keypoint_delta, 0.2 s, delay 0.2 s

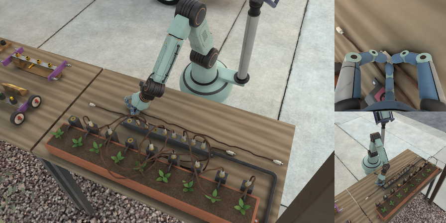R -216 1051 903, -52 82 24, 75 57 -33, 12, tips 0 -16 132, 10 5 132, -13 6 132. Base. Camera 1908, -3 77 64, 100 3 0

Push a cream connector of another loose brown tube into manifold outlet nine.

R499478500510507497492493505t500504498i494497496m508497496 B500500500
